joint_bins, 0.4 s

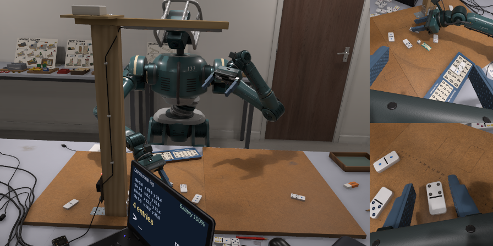R joints 61 21 -69 66 -112 34 -8, 668 -21 41, 56 57 -60, 71 -70 0, 46. L joints 50 48 -3 142 -96 95 29, 370 167 334, 62 -57 -55, -66 -75 4, 110. Torso joints 304. Base. Camera 1583 71 646, -93 -2 -36, -3 100 3

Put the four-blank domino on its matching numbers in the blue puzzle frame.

123 126 127 121 131 121 120 73 128 128 128 128 128 128 128 255 128 128 128 128
